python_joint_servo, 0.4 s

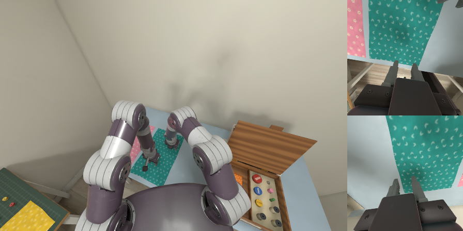R joints -21 45 33 84 -32 14 -99, 455 -64 125, 13 -9 -99, 49 87 -2, 34. L joints -21 42 13 123 -3 1 -5, 343 83 166, 1 -1 -100, -49 -87 0, 37. Torso joints 860. Base. Camera 25 -6 936, 68 -10 -73, -14 -99 0
right.servo_j([-0.373, 0.785, 0.578, 1.472, -0.552, 0.251, -1.724])
right.gripper.move(0.034)
left.servo_j([-0.368, 0.741, 0.231, 2.148, -0.058, 0.013, -0.087])
left.gripper.move(0.037)
torso.move(0.860)
base.move(0.000, 0.000, 0.000)

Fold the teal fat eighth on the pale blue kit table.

right.servo_j([-0.371, 0.779, 0.583, 1.475, -0.557, 0.246, -1.721])
left.servo_j([-0.372, 0.742, 0.226, 2.152, -0.049, 0.013, -0.092])
base.move(0.027, 0.048, 0.000)
